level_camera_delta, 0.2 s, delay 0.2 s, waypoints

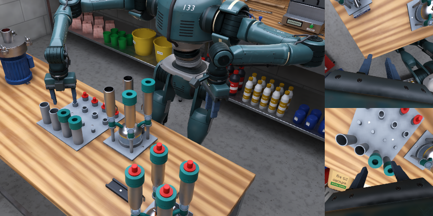R -366 765 1021, 1 100 1, 99 -1 13, 67. L 190 643 831, 0 100 0, -27 0 96, 38. Base. Camera 949, 2 61 79, 100 -4 0

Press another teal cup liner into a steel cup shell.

R488530494499501501499 L500501500501499500500 B500500500
